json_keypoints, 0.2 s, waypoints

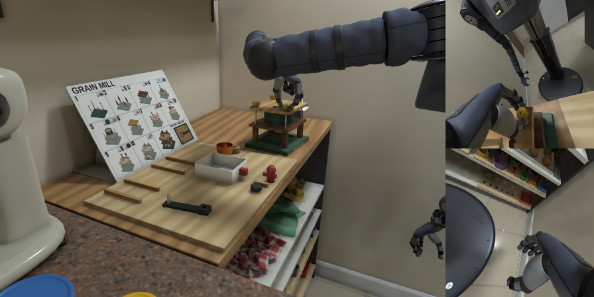R 96 -290 488, -37 0 -93, 93 0 -37, 60, tips 15 9 125, 21 84 126, 4 85 125, -12 85 122, -28 87 109. L 497 119 1070, 1 0 -100, 76 65 1, 19, tips 15 -30 124, 24 -64 125, 7 -65 124, -10 -42 56, -22 -42 51. Camera -155 956 1308, 71 -61 -35, -65 -76 -1
{"right": {"points": [140.5, -290.6, 599.0, 58.6, -290.3, 502.6, 133.2, -290.4, 472.7], "thumb": [15.0, 9.2, 124.5], "index": [21.0, 84.4, 125.7], "middle": [4.1, 84.7, 125.4], "ring": [-12.4, 84.9, 121.7], "little": [-27.5, 86.7, 109.4]}, "left": {"points": [496.2, 118.9, 1190.4, 512.2, 131.9, 1070.6, 482.5, 106.6, 1070.2], "thumb": [15.1, -30.2, 123.8], "index": [24.0, -63.6, 124.9], "middle": [6.5, -64.8, 124.5], "ring": [-10.5, -42.4, 56.2], "little": [-21.8, -42.0, 51.1]}}

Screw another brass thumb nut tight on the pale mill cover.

{"right": {"points": [140.5, -290.5, 599.0, 58.7, -290.2, 502.5, 133.0, -290.3, 472.7], "thumb": [15.2, 9.0, 124.5], "index": [21.0, 83.7, 125.6], "middle": [4.0, 84.2, 125.4], "ring": [-12.5, 85.4, 121.7], "little": [-27.5, 86.5, 109.4]}, "left": {"points": [497.5, 118.0, 1190.5, 509.4, 123.2, 1070.5, 486.7, 114.3, 1070.4], "thumb": [15.1, -36.2, 121.8], "index": [23.0, -60.6, 123.9], "middle": [6.6, -61.8, 123.5], "ring": [-10.4, -43.1, 55.6], "little": [-21.3, -42.0, 51.0]}}
